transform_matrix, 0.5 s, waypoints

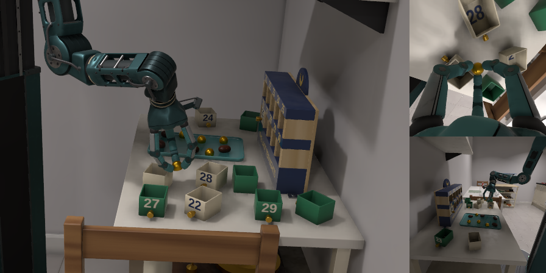R 426 45 74, 26 6 -96, 59 -80 10, 22, tips 0 -19 152, 16 9 152, -17 10 153. Base. Camera 1025 -971 583, -43 83 -35, 87 48 7
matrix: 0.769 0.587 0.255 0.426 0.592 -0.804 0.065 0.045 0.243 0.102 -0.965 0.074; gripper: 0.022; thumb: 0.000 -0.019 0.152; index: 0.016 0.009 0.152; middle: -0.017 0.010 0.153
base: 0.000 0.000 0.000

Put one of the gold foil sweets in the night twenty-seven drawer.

matrix: 0.998 -0.011 0.068 0.431 -0.012 -1.000 0.019 -0.036 0.068 -0.019 -0.997 0.082; gripper: 0.007; thumb: 0.000 -0.015 0.150; index: 0.010 0.004 0.149; middle: -0.010 0.006 0.150
